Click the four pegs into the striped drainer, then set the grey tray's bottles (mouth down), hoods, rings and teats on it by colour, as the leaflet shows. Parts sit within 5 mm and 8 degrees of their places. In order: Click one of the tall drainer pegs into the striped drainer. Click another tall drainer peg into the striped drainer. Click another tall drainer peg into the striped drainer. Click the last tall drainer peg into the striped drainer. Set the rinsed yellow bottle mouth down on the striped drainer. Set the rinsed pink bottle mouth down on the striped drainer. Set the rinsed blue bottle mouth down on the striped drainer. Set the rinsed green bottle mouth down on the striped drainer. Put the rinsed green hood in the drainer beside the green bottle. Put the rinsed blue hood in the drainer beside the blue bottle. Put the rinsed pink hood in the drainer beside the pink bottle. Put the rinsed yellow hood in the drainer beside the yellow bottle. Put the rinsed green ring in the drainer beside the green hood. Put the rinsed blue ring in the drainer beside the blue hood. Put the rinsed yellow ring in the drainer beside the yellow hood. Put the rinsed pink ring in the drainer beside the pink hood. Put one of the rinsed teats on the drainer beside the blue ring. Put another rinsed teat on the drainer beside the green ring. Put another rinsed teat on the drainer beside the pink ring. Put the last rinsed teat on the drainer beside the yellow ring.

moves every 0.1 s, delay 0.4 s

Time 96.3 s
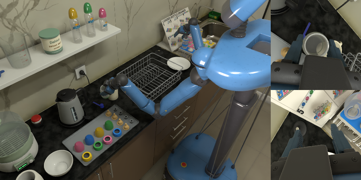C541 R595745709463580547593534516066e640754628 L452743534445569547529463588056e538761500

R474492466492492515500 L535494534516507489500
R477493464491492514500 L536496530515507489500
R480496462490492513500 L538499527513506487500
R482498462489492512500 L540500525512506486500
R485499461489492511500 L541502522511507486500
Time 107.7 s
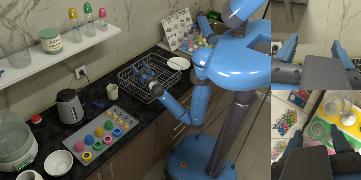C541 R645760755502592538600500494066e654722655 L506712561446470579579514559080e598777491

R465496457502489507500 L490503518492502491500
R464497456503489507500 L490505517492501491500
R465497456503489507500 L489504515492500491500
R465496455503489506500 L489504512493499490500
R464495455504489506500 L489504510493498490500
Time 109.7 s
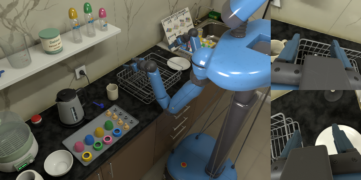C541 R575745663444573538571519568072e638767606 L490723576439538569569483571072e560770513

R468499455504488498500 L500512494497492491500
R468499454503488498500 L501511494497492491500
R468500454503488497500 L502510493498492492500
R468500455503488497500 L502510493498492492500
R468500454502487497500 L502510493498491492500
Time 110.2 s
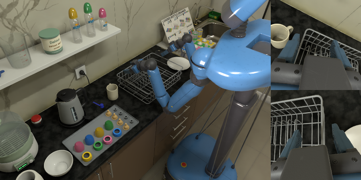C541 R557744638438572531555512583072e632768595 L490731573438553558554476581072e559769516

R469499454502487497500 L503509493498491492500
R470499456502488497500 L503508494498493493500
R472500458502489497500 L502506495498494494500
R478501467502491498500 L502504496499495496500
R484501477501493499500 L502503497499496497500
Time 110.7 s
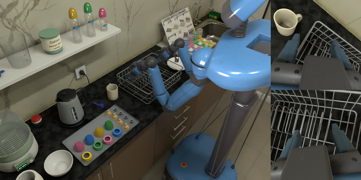C541 R540744613436574520535504594072e623766587 L491737570439565545536472589072e558768518

R492500488
hold
hold
hold
hold
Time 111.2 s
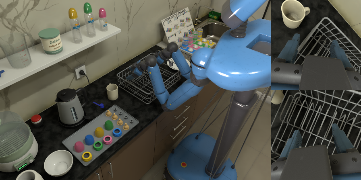C541 R527745595437576512519499598072e615762580 L491739567441571537525472593072e558767520

R500495500e500496500 L500495499e500496500
R500488500e500488500 L500487499e500488500
R501480500e499481500 L501479500e499481501
R501474500e497477501 L501474500e497477503
R500474500e496477501 L501474500e497477502
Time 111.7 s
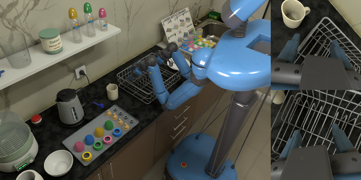C541 R527744595437576512519500598072e614762580 L492739567441571537525472593072e558767520

R500478500e499479500 L500478500e499479501
R500482500e501481500 L500481500e501481499
R500481500e501480500 L500481500e501481499
R501483500e502481500 L500483500e503482497
R501490500e504487499 L500490500e505487496
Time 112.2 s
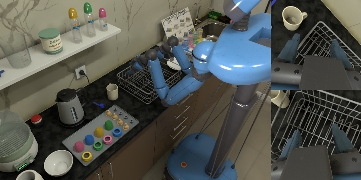C541 R527732595436576512519500598072e613752580 L492727567441571537525472593072e556757521

hold
hold
hold
hold
hold
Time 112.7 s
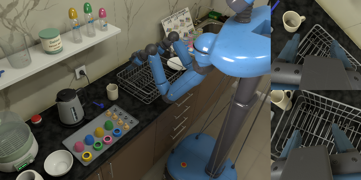C541 R527725595437576512519500598072e614742580 L492719567441571537525472593072e557747520

B500502501
B498507504
B495514507
B493520511
B492526515
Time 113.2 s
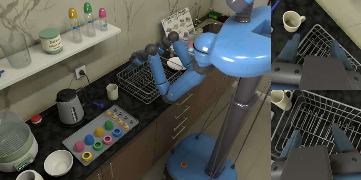C541 R527725595437576512519500598072e614742580 L492720567441571537525472593072e557747520

B490532518
B487537520
B486540522
R500499498 B485544524
B484547526
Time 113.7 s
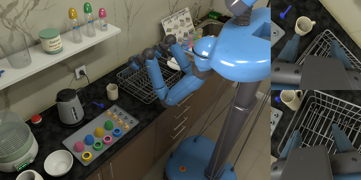C541 R520725581436576509514500599072e608742571 L485719552439571535521472594072e554747509

B483548527
B483548528
B483549527
B484548526
B485546525
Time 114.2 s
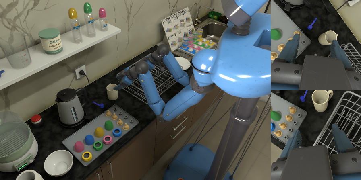C541 R505725546435576504505500600072e595742546 L473720514436571529512472595072e545747479

B486542524
B487539522
B488534520
B490529517
B492524513
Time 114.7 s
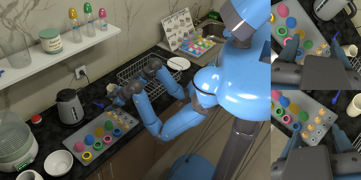C541 R492725506435576497495500600072e581742515 L464720471434571523503472596072e539747444

B494518509
B497511506
hold
hold
hold
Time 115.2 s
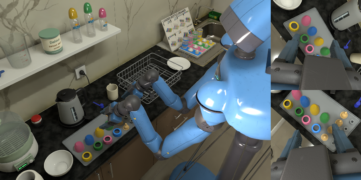C541 R486725481436576493489500599072e574742494 L460719444432571519497472596072e537747420

hold
hold
hold
hold
hold
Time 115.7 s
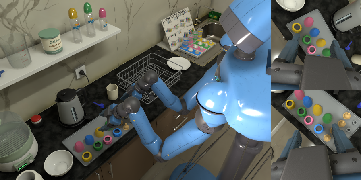C541 R485725479436576492488500599072e573742490 L460719442432571518496472596072e537747416

hold
hold
R498506501500500499500 L497507503499500498500
R494513503 L492515506498500495500
R490521506500500498500 L486524511497500492500
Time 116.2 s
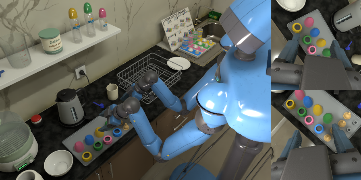C541 R485725478436576493488500599072e573742490 L460720441432571518496472596072e537747416

R487528509501500496500 L482532515496500490500
R485534511501500495500 L480537517495500488500
R484538512500500495500 L479539518494500487500
R483538511500500496500 L479540518494500487500
R483538511501500496500 L480540518495500488500
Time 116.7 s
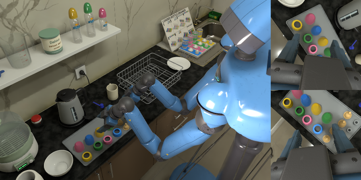C541 R482732480438578493488500599072e574743491 L455728445439578515494476597072e536746418

R483538511501500495500 L480539518495500488500
R483537511500500495500 L479539518495500487500
R484535509500500496500 L481538516495501488500
R486531506501500497500 L485536512496501489500
R489523503501500498500 L490529507497500492500
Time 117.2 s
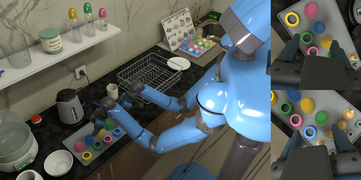C541 R473753487446584494488500599072e574743494 L444750455459591506489488599072e529741423

R493515500500500498500 L495520502498500495500
R497507499 L498509500499500497500
hold
L500499500
hold
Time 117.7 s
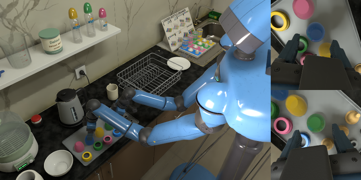C541 R465770490452588494488500599072e571741496 L436769461479598498488499599072e519731429

R499500500 L500501500
R496506500 L499507500
R493513499 L498515500
R490519499 L497521499
R488522498 L496525499
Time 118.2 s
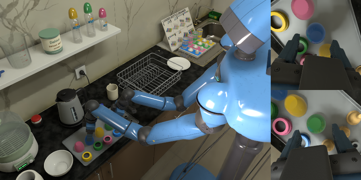C541 R465771490452588494488500599072e570740496 L435770461480598498488500599072e517730429

R490519498 L496522500
R492514499 L496516500
R495509500 L497510500
R498505500 L499506500
R499502500
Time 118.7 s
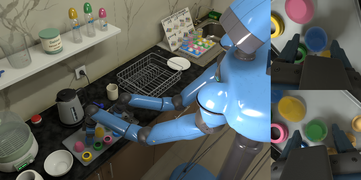C541 R460780489453588494488500599072e567738496 L434780461481598498488500599072e517730429

hold
hold
R500499500500500500472 L500500499500500500472
hold
L501500500
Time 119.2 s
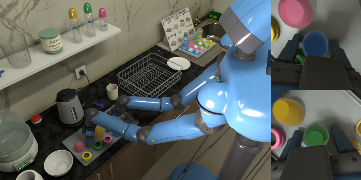C541 R458784489453588494488500599072e565737496 L433785461480598498488500599072e516730429

hold
hold
hold
hold
hold
R501490500 L500490500500501500500
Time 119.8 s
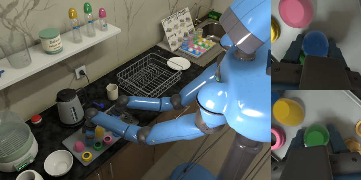C541 R458784489453588494488500599056e565737496 L433785461480598498488500599057e517730429

R501480503500501500500 L501479502500502500500
R503472515500503500500 L505468508500504500500
R506468528500505500500 L511461516500507500500
R508468538500505500500 L517461525500509500500
R509471544500505500500 L522466533499509500500
R509473546500506500500 L525471538499509500500
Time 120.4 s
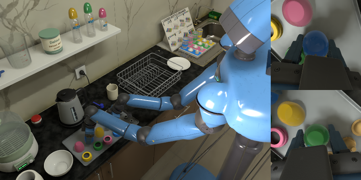C541 R458778490452588495489500599056e565737496 L433779462480598498490500600056e517730429

R508473546500506500500 L526474539500509499500
R508472546500505500500 L526475539500509499500
R509472545500505499500 L527475540500509500500
R509472545500506499500 L527476540500509500500
R509472546501506500500 L527476540500509499500
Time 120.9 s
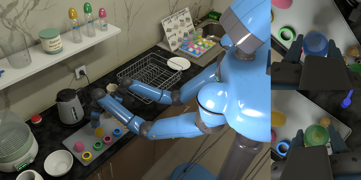C541 R462762513452588499500500600056e566737503 L444760478480598501507500600056e519729436

R509475545501505500500 L526479538500509499500
R508481542500505500500 L524484535500508500500
R506495530500504500500 L517497525500506500500
R503507517500503500500 L510508514500504500500
R501508506 L504509505
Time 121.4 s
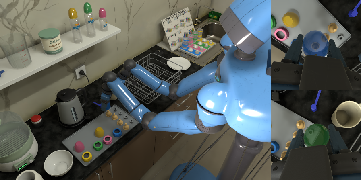C541 R467748535452588504509500600056e563733514 L457748498481598504522500598056e523724448

L500503501501501500500
hold
hold
R501500500
B500497498
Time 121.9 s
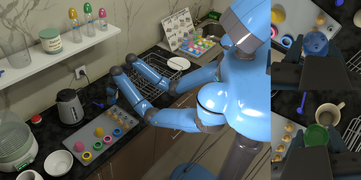C541 R469746550453588507515501599056e563731520 L465747510481598506532501595056e526722453

B501491495
B502484492
B502477488
L502500503 B503471485
B503465482
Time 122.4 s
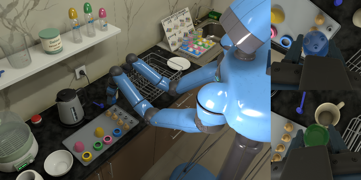C541 R470746550453588507516500599056e564731521 L465747511481598506533500594056e526722454

B504459478
B504454475
B504449473
B504445471
B505441469
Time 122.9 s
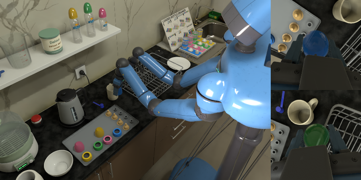C541 R482746573453588510521500598056e573731536 L475747534482598507538500593056e532722471

B505437467
B505435465
B505433464
B505431463
B505429463
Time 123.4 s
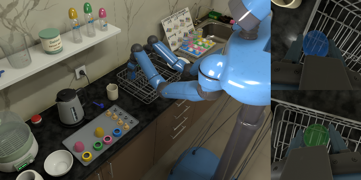C541 R509746615455588515532500595056e594731567 L498747577483598509548500588056e547722506

B505429463
B505430463
B505431463
B505432464
B505435465
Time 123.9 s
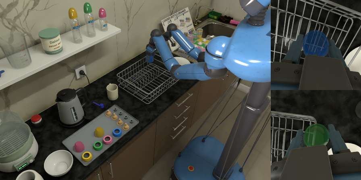C541 R550746663457588521544500590056e627731603 L533747627484598512560500580056e572722550

B505438466
B505441469
B505445471
B504449473
B504454475
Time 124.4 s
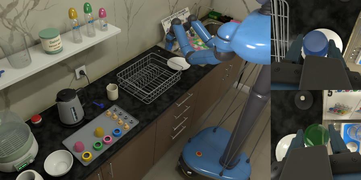C541 R596746705460588527556501583056e664731635 L575747671486598514570500571056e602722590

B504459478
B503465482
B502471485
B502478488
B502484491
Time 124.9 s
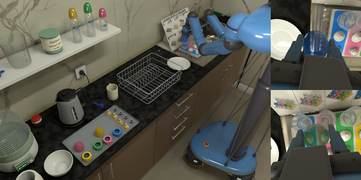C541 R635746732463588531565501576056e697731656 L610747700487598515577500564056e630722618

B501491495
hold
hold
R499507499 L499507499
R501517501 L501517501
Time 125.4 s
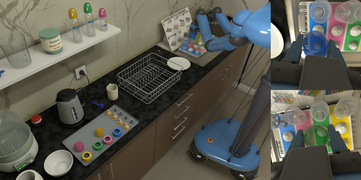C541 R654746742465588532568501573056e714731665 L628747712488598516580501560056e645722630

R503528503 L503528503
R504536504 L504536504
R504540503 L503540503
R502539502 L502539502
R501530501 L501531500
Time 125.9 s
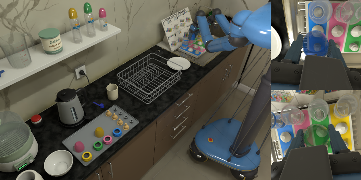C541 R654751743465588532568500573056e715732664 L627752712488598516580500560056e646723630

R501521500 L501521500
R501510500 L501509500
hold
L500499500
hold
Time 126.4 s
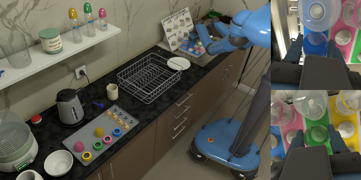C541 R655770744465588532568501573056e719737661 L629771714488598516580500560056e647727627

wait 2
R501508500 L501508500
R502516500 L502516500
R501518500 L502518500
R500516500 L501516500
R500512500 L500512499
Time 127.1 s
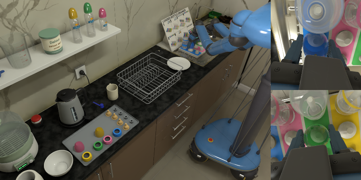C541 R655772744465588532568500573056e719737660 L629773714488598516580500560056e647727626

R500507499500500500511 L500507499500500500511
R500502499
L500501500
hold
hold
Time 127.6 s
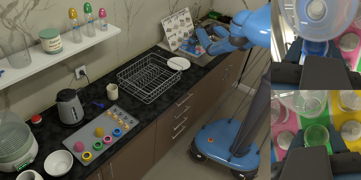C541 R656780744465588532568500573056e720738659 L629781714488598516580500560056e648728626

R500500500
hold
hold
hold
hold
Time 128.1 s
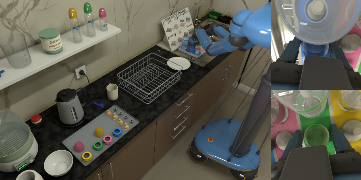C541 R655781744465588532568500573067e720739659 L629782714488598516580500560067e648728626

R501499500
L501500500
R501500500
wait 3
R503491497 L501490498
R506481492500500500505 L502479496500500500505
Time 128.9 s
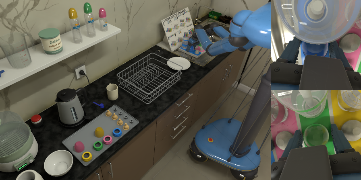C541 R656781744465588532568500573067e720739659 L630782714488598516580500560067e648728626

R505469485500499499500 L500466495502500501500
R501462478499498498500 L495457493503501502500
R490461472498497498500 L484454491504501503500
R479465467498497498500 L473457490504501503500
R470468466498497498500 L463463491504501503500
R466472466498496498500 L457468492504501503500
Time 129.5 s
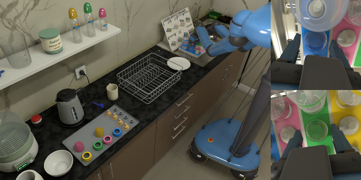C541 R658774741465588532568500573067e721740657 L630774713487598517580500560067e648729625

R465473467498496498500 L454472492503501503500
R465474467498497498500 L453475492503501503500
R466476467499497498500 L453478492504501503500
R469481469499497498500 L457484492504501503500
R478495478499498499500 L470497494503501502500
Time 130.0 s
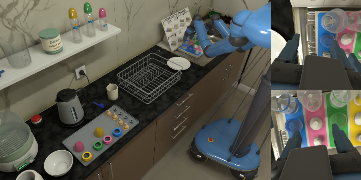C541 R646755724466590528564500577072e714738654 L614752708483595525582500558072e642730623

R488508488499499499500 L483509497502501501500
R495509495 L494509500
L499503501500500501500
hold
hold
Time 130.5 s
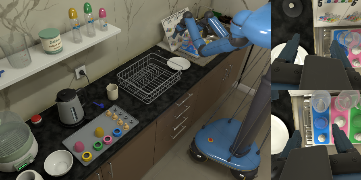C541 R629745708468592524560499580072e702733651 L592743704479593532583499556072e631728622

hold
B500502501
B500507504
B500513508
B499519511
